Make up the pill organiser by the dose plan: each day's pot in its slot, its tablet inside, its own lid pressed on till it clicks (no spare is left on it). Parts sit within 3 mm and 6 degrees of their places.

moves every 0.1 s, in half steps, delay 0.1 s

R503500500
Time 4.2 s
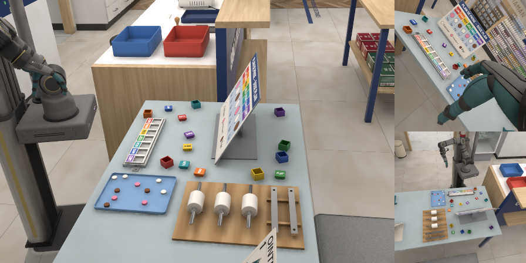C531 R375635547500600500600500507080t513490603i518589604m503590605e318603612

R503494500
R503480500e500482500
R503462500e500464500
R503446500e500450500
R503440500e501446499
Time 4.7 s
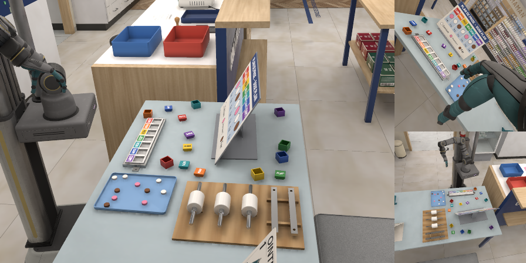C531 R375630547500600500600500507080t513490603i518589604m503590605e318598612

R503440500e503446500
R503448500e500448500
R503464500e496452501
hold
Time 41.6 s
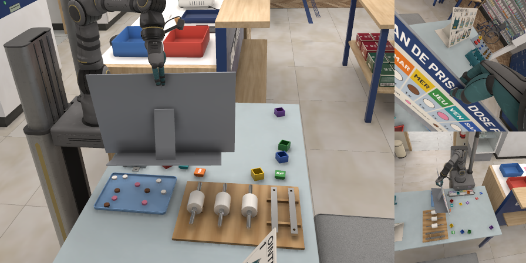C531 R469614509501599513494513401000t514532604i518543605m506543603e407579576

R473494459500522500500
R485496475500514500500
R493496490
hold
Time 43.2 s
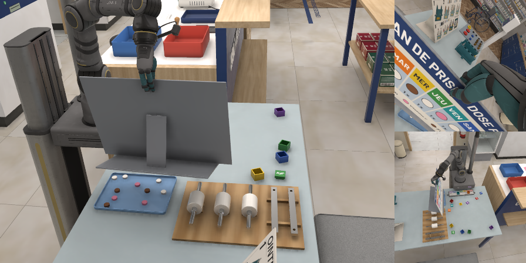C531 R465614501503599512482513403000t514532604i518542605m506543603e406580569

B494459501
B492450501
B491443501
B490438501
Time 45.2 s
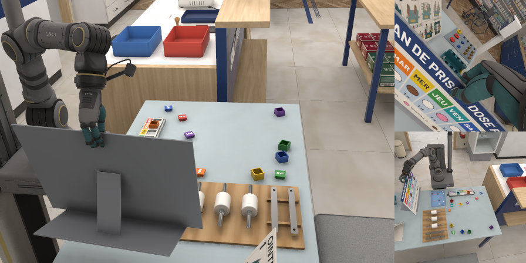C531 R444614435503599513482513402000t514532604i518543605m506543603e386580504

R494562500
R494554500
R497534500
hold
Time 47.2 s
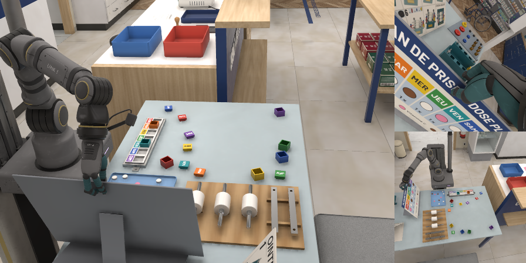C531 R441641424503599514482514403000t514534603i519544606m503546605e384583495

R492522444t503529483i496480490m501490495
R494522449
R495520456m500489494
R495518462
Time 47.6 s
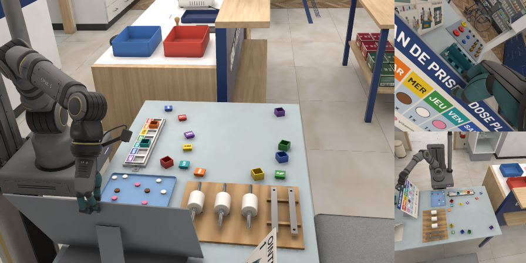C531 R440644416503599514482515403000t514535603i519545606m503546605e384586489

R497514470i497479489m502490495
R498514480t503523489i497484493m502493497
R500508489t501508497i499494498m501498499
Rt500499500i500501500m499501500
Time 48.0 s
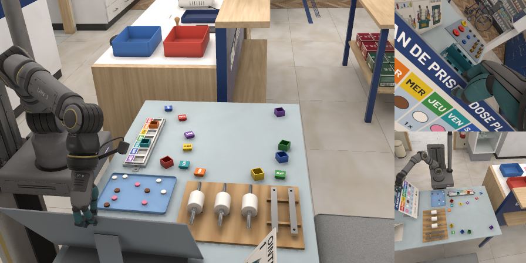C531 R439648410503599515482515403000t514534604i520545606m502545605e385589484

Ri499502500m499502500
R500502500t500500499i500502500m499502500
R500502500499500501500t500499500i500503500m499503500
Rt500495500i500507500m500506500
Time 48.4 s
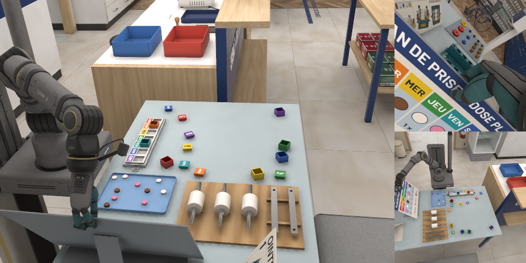C531 R439648409503599514482515403003t514531604i519547606m501547605e385589484

Rt499488500i499512499m501511500
Rt499482500i499514499m502513500
Rt499488500
Rt500494500
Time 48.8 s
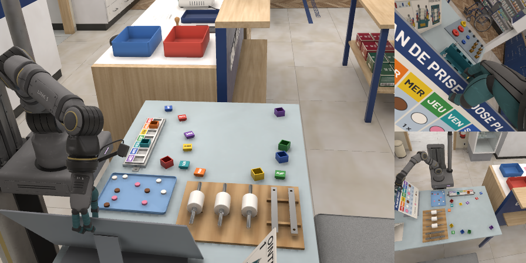C531 R439648409503599514482514403028t513518604i518559605m502559605e385589484

Rm501502500
R501496499t500501500
R500486494
R499472487
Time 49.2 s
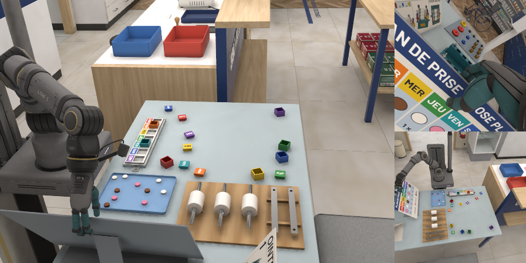C531 R439648409503599514482514403034t513516604i518563605m503562605e385589484

R497458479
R498448474
R498442480
R500438489e505508490
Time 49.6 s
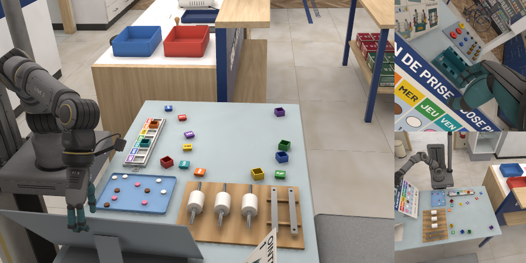C531 R439640405503599514482514403033t513516604i518563605m503562605e386591483

R500436494
R500438497
R501458499
hold
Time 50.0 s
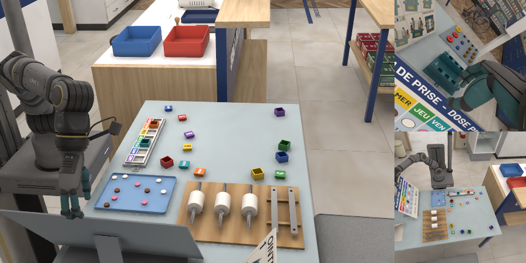C531 R438629404503599514482514403033t513516604i518563605m503562605e388591482

hold
hold
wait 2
R504476516500496500500t500493500i500506500m500507500
R505454538500490500500t500490500i500509500m500510500
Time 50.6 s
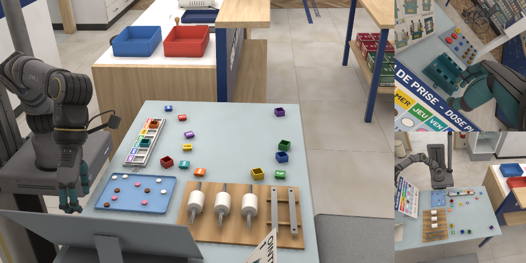C531 R438628404503599514482514403033t513516604i518563605m503562605e388592482

R511454574497476500500
R514474604497464500500
R527494621497460500500
R541508625499464501500
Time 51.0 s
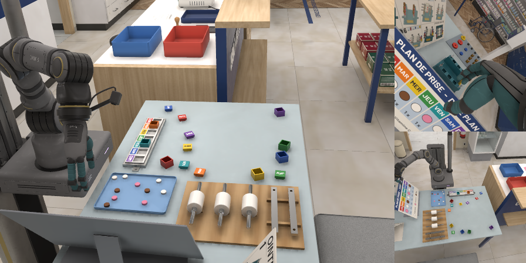C531 R441621420500599512501512401052t513507604i518571605m503572605e384582496

R557516618499468501500
R570522612500470500500
R578524605499458499500
R584526600499442499500
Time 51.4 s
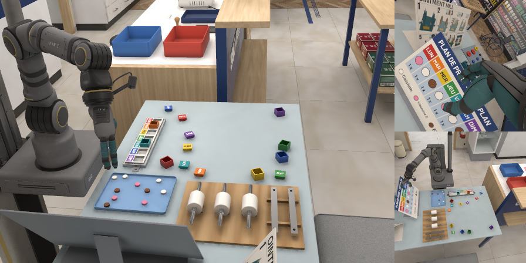C531 R451624439498599511518511402052t513507604i518571605m503572605e385579508

R589526594496436498500
R592528592496438498500
R595530589497444497500e500504473
R595530586499448499500
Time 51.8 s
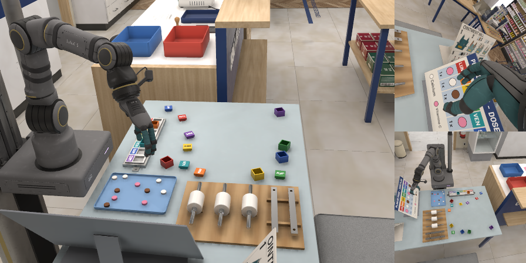C531 R469630457495600506556508418052t513507604i518571605m503572605e387578514

R597530585500452497500
R598530586499452496500
R598532586499452496500
R598532586499452496500
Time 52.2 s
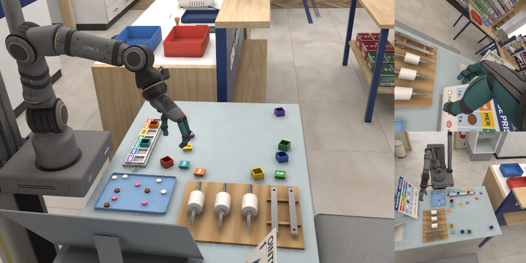C531 R486635472494600504578507438052t513507604i518571605m503572605e390581502

R597532585499454496500
R598532583499454496500
R597530585499454496500
R597532585499454496500
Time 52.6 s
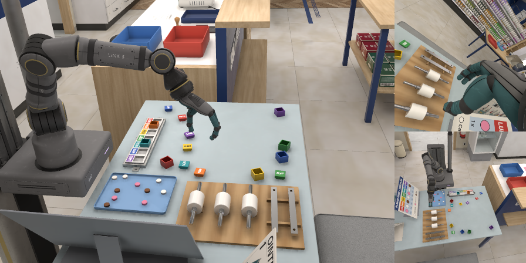C531 R503641488495600501593505463052t513507604i518571605m503572605e402587494

R597532585499454496500e586560475
R596532583500452494500
R594536582500446494500
R592542579500438494500
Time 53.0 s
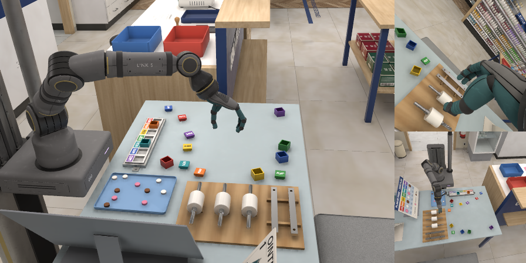C531 R520647503497600500600503492052t513507604i518571605m503572605e418599491

R586552573500438494500
R578562564502446496500
R568578557502464496500
R560596551
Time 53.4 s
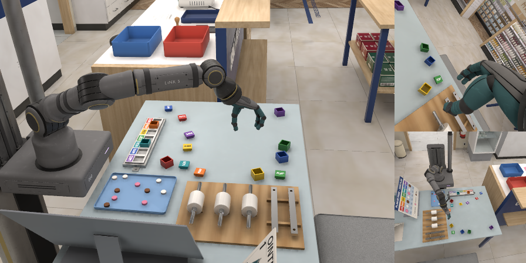C531 R535657515499600500597501525052t513507604i518571605m503572605e433615495

R548610540
R536618530
R522614515
R510600505
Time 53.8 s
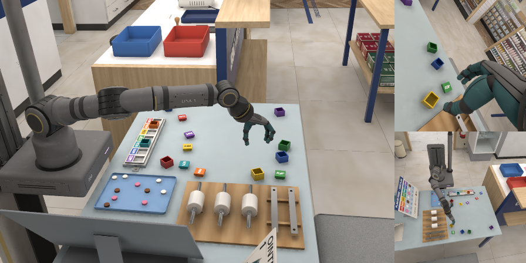C531 R542677521500600500596500527052t513507604i518571605m503572605e440626501

R503564500
R499530499
hold
hold
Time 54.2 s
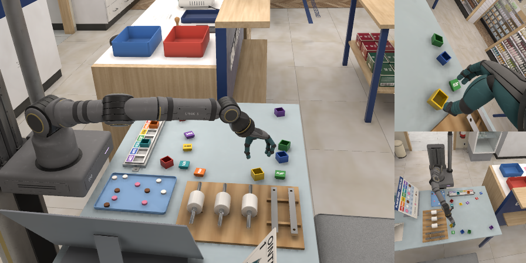C531 R542686522500600500596500527052t513507604i518571605m503572605e441629501

hold
hold
hold
R500498497
hold
hold
R499498499
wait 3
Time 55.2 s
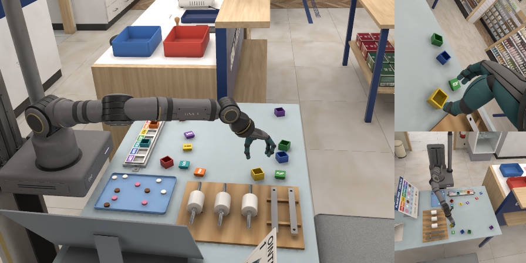C531 R542685521500600500596500527052t513507604i518571605m503572605e441629500

R501524499e503520497
R501550499500502500500t500503500i500498500m500497500
R502570496t500506500i500496500m500499500
R501572499t500502500i500498500m500498500
R501562499
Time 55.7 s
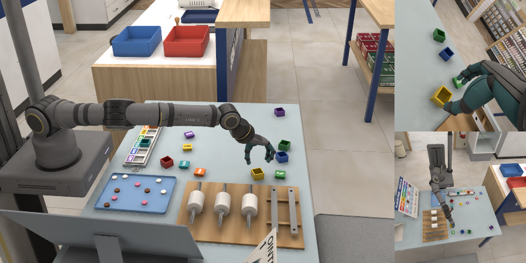C531 R543694521500600500597500526047t513510604i518569605m503571605e442635501

R500550500
R499530499
R499512499500500500500
hold
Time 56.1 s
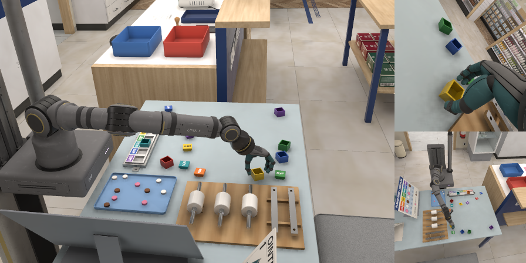C531 R543702521500600500597500526047t513509604i518569605m503570605e442638501

Rt500503500i500497500m500497500
Rt500509500i500491500m500492500
Rt500505501i500494501m500494501
Rt500505500i500497500m500499500
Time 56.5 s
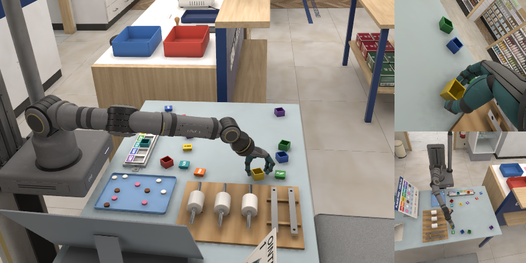C531 R543702521500600500597500526038t513513604i518564605m503565605e442639501

Rt500500501i500499500m500498500
Rt500504500i500495500m500494500
Rm500495500
Rt500505500m500495500
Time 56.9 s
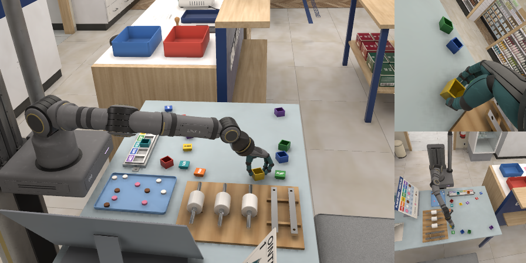C531 R543702521500600500597500526031t513516605i518560606m503561606e442639501

Rt500506499i499497499m500500499
Rt501513497i499494498m500498498
Rt501517496i499491497m500496498
hold
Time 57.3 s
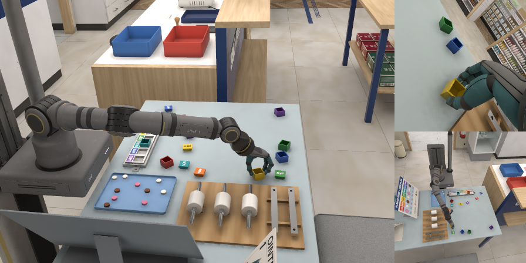C531 R543702521500600500597500526029t513518604i517560605m503561605e442639501

Rt501516496i500488497m500494499
hold
hold
R500466500
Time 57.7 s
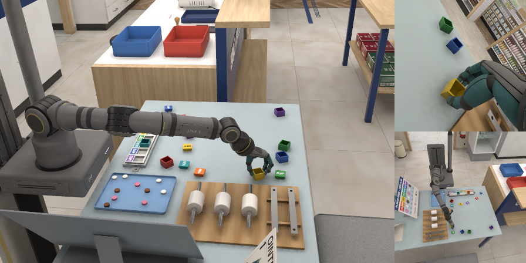C531 R543702521500600500597500526029t513518604i518560605m503560605e442639501

R496434504
R475414520500504500500
R446420539500506500500
R420446557500510500500e456388475
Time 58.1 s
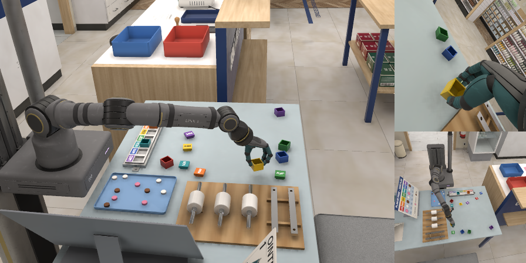C531 R539690524500600500597500524029t513518604i518560605m503560605e439627499

R401474569500512500500e454388494
R393494576501512501500
R391500579501512501500
R391502579500514503500
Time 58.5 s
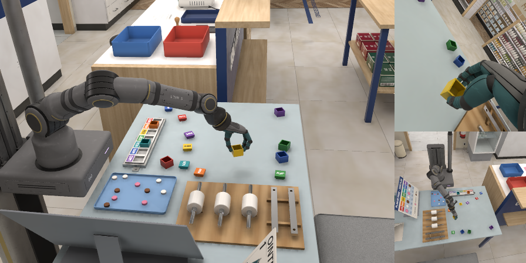C531 R522687537501600500598499517029t513518604i518560605m503560605e431607500

R391500579500514503500
R391500579500514503500
R393498579501514501500e455444563
R393498579501512501500e455456555
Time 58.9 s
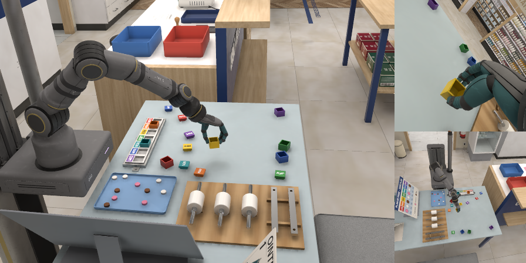C531 R502687552500600500600500509029t513518604i518560605m503560605e423594513

R393500579500512500500e460464548
R392500580500512500500
R393500579500514500500
R393500579501514501500
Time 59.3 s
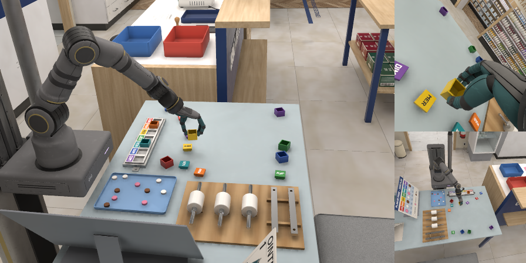C531 R484687566501600500600499501029t513518604i518560605m503560605e416588522

R393500579500514503500
R395500578499514501500
R395500578499514501500
R393502579500514500500
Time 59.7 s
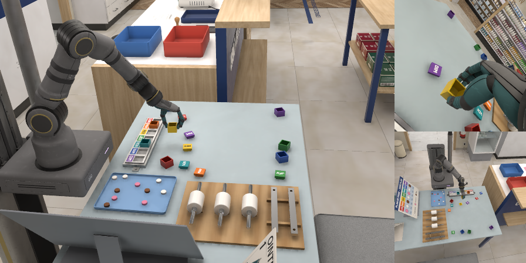C531 R465687581500600500600500492029t513518604i518560605m503560605e412586529

R396506576501516501500
R414522563
R434538547
R464534525
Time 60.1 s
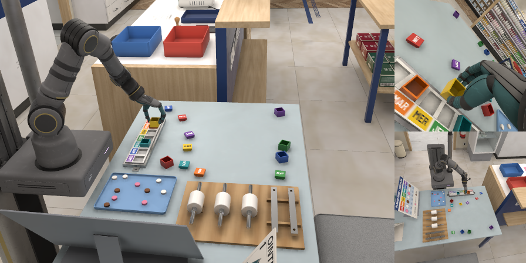C531 R449691593500600500599500485029t513518604i518560605m503560605e414589538

R483518511
hold
hold
hold
hold
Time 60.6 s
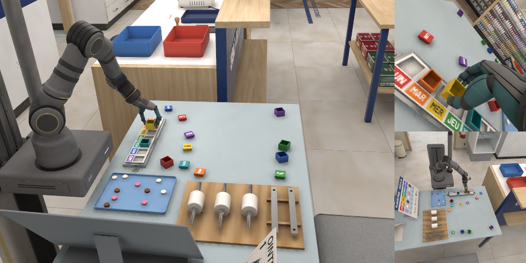C531 R447693594500600500599500485029t513518604i518560605m503560605e415590540

hold
R503498497
hold
R503500497
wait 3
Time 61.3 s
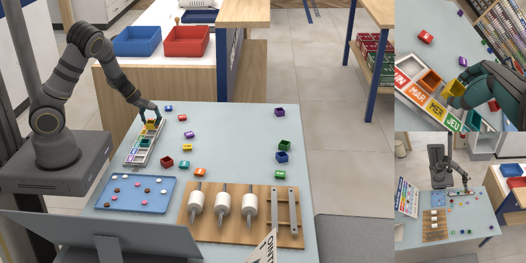C531 R447693594500600500599500485029t513518604i518560605m503560605e415590540

hold
R500502497500502500500e508506500
R500508497
R499512499
R499512499
